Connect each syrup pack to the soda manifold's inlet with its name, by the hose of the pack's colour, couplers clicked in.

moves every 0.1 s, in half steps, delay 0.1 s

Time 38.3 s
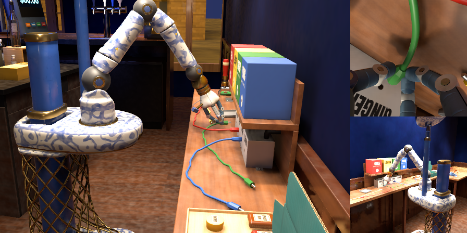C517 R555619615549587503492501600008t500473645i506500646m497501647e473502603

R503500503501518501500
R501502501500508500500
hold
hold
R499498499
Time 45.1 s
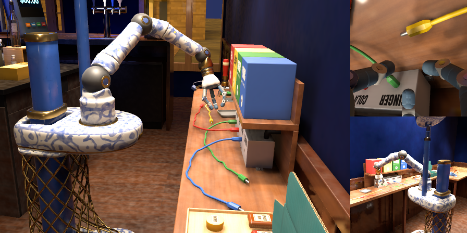C517 R552608636525590464588494546041t500472646i525514647m475514647e467516633

R498508542501560496500
R499522533500552497500
R500542520501540499500
R502552504501528499500
R501550496501516499500
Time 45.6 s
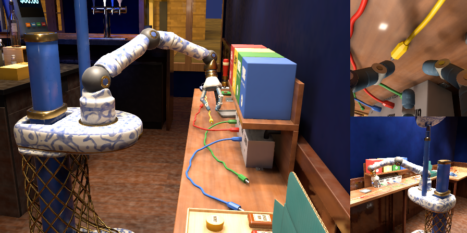C517 R551614644508590457600492503041t500472646i525514647m475514647e474532640

R500534494
hold
hold
R500498500500500500500
hold
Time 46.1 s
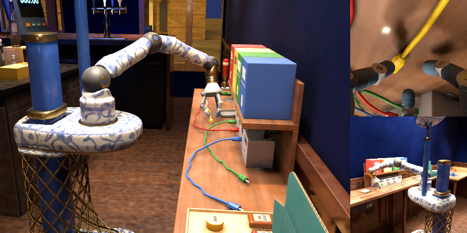C517 R551620644507590457600492498041t500472646i525514647m475514647e477536640

hold
Rt500489500i491495502m509495502
hold
Ri491495501m509495501
Ri488493498m512493498
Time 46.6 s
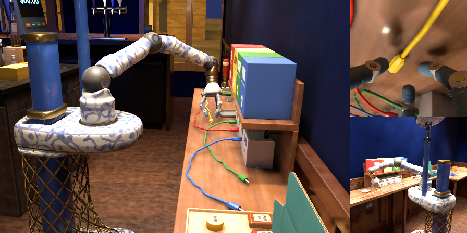C517 R551620644506590457600492498038t500464647i520511649m480511649e477537640

Ri490494498m510494498
hold
hold
hold
hold
R500512494501502499500t500504500i496498500m504498500
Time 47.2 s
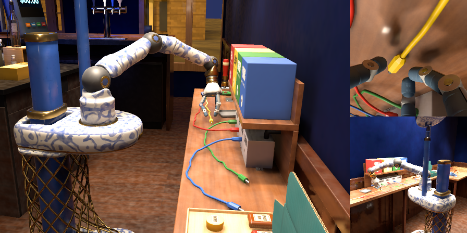C517 R551620644506590457600492498022t500461646i508504647m492504647e477537640

R500522492504506498500
R500526492t500504500
R500524494t500504500
R500518497t500504501
R500510497t500504501
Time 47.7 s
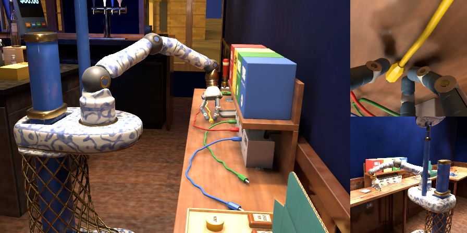C517 R551624642506591459600491495017t500465646i507503648m493503648e478538640

R501504499t500505500
R501504499t500506500
R501504499t500506500
Rt500507498i489495494m511495494
Rt500519491i474486480m526486480
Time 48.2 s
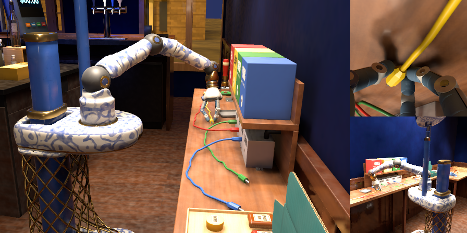C517 R551626642506591459600492495013t500471647i506503648m493503648e478538640

Rt500530483i463480463m537479463
Rt500532482i462479459m539478458
Ri462479459
R500498500
R500484497
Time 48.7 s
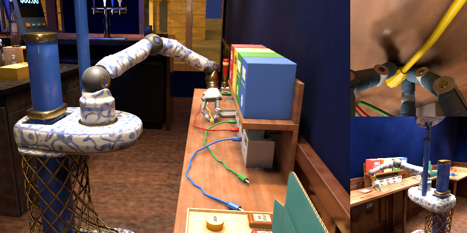C517 R551626642506591459600492495008t500475645i505501647m495502647e478538640

R500466494t500528485i464480463m537479462
R498448479501500499500t500523489i469483472m532482471
R498438459500498497500t500521490i470484474m531483473
R496426438
R494418425499496499500t500522490e471430472
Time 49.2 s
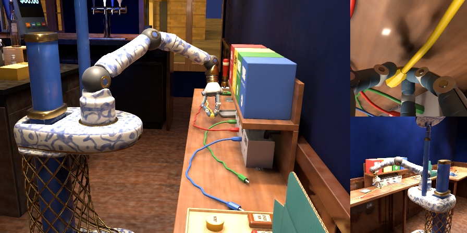C517 R551617638507591459599490496008t500475645i505501647m495502647e475531638

R492418415499496499500t500523489i468483471m532482471
R492426410499496499500t500526487i465481467m535480466
R493442400499496499500t500529484i463480461m538479461
R493458391499496499500t500528485i463480463m537479462
R492476387499496499500t500525487i466482468m534481467
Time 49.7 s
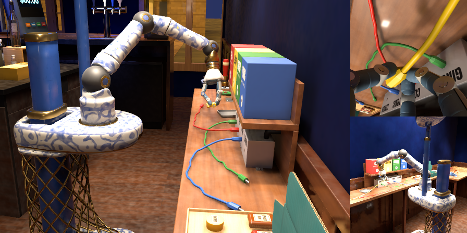C517 R550598615511591459599488500008t500475645i505501647m495502647e468513628

R492490384499496499500t500526487i465481467m535481466
R493496383499496499500t500522490i470484474m531483473
R493498383499496499500t500525488i467482469m534481469e499478460
R493500383499496499500t500528486i464481464m536480464
R492500384499496499500t500531483i462479459m539478458
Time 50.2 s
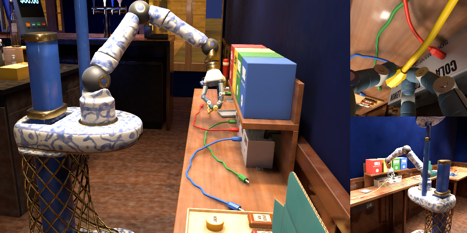C517 R548595585514590459599487504008t500475645i505501647m495502647e467503616

R492500384500496497500
R490500383500496497500t500528485i464480463m537479462
R492498381499494499500t500529484i463480461m537479461
R493498383499488499500t500530483i462479459m539478459
R492500387499476499500
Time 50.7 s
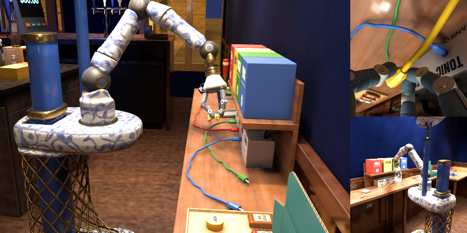C517 R547595558517590460599485507008t500475645i505501647m495502647e469499603

R489500393499464499500
R489502413499454501500
R491504434500450503500
R495508459497448503500
R495514479497448503500
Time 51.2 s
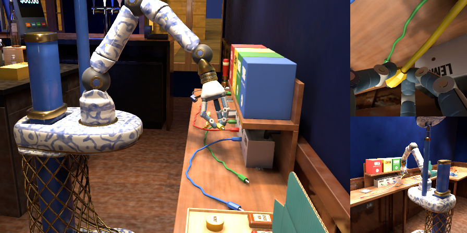C517 R545595530529590466591486539007t500475645i505501647m495502647e467495584

R497518497497448503500
R499522507499448504500
R502528513496448504500
R505532513496448504500
R506540511496448504500t500528485i463480463m537479462
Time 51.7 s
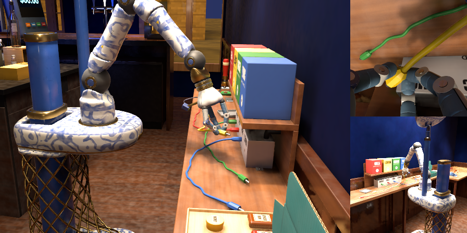C517 R545600529539590479564490576007t500475645i505501647m495502647e464494570

R509546508494448503500t500529484i463480461m537479461
R510552507494448503500t500530483i462479459m539478458
R510554507494450503500
R509548505494456503500
R509540505496464502500
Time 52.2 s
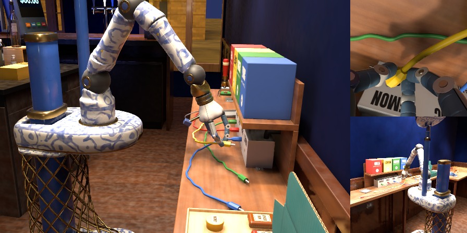C517 R547613532542590493524497597007t500475645i505501647m495502647e466499555

R507530504497474500500t500528485i464480463m537479462
R504520501497482500500t500522490i469483472m532482472
R501510501499490499500t500521490i470484473m531483473
R500504500500496500500
R500500500
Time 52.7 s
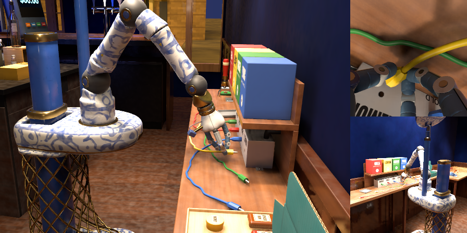C517 R549620533542591499502500600008t500475645i505502647m495502648e468504547

hold
R501498501
R508492500500496500500
R516488498499494501500
R520488497499494501500
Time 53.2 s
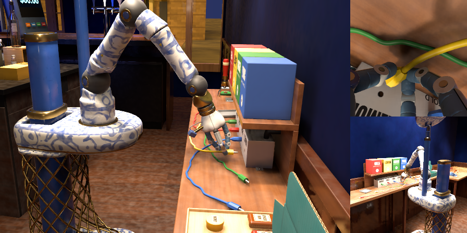C517 R550619533542591500501500600008t500475645i505502647m495502648e468504546

R521492498500496500500
R520496500e513506507
R517498500e513504507
R513500501
R508500497
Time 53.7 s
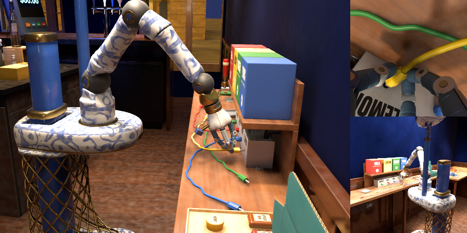C517 R554618533542591501498500600008t500475645i505502647m495502648e471505547

R507500498t500523489i468483471m533482470
R508498500t500526487i465481467m535480466
R510498501t500523489i468483471m533482470
R511500500t500526487i465481467m535480466
R514500500t500529484i463480461m538479460
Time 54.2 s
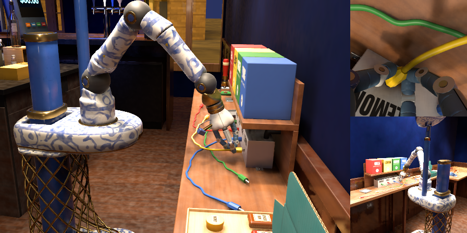C517 R557617532542591501498500600008t500475645i505502647m495502647e472506547

R514500500t500530483i462479459m539478458
R514500500
R517500500
R520500500
R521500498499498499500t500529484
